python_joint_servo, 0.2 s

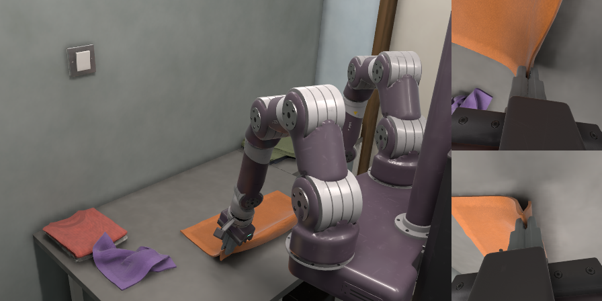R joints 42 31 64 79 103 17 -45, 354 -371 835, 32 10 -94, -94 19 -29, 4. L joints -30 28 74 62 -95 6 27, 419 11 837, 31 -5 -95, -94 13 -31, 5. Torso joints 801. Base. Camera -254 881 1667, 56 -71 -43, -78 -63 2
right.servo_j([0.738, 0.544, 1.109, 1.380, 1.799, 0.297, -0.778])
right.gripper.move(0.004)
left.servo_j([-0.521, 0.484, 1.288, 1.080, -1.666, 0.111, 0.463])
left.gripper.move(0.005)
torso.move(0.801)
base.move(0.000, 0.000, 0.000)

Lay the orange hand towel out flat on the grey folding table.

right.servo_j([0.710, 0.731, 0.766, 1.563, 1.566, 0.241, -0.532])
right.gripper.move(0.000)
left.servo_j([-0.499, 0.745, 0.784, 1.414, -1.552, 0.070, 0.335])
left.gripper.move(0.006)
